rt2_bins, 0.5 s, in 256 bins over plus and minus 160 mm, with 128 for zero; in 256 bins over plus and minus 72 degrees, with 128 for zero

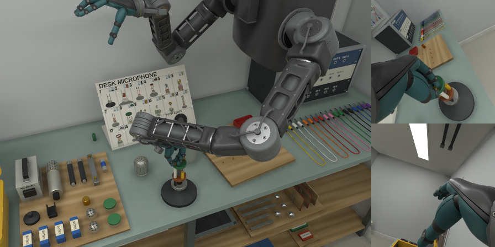R 583 -62 629, 76 30 -57, 61 -7 79, 96, tips 15 -12 123, 21 106 124, 4 106 125, -13 107 122. L 415 121 184, 1 1 -100, 98 21 1, 2, tips 15 -37 124, 25 -55 125, 6 -54 125, -10 -41 61. Base. Camera 734 885 1009, -33 -71 -62, -91 41 2

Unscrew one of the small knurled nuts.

0 128 128 128 128 128 128 0 128 128 128 128 128 128 128 128 128 128 128 128 128 129 128 128 128 225 255 128 128 128 128 128 128 128 128 128 128 127 125 128 128 128
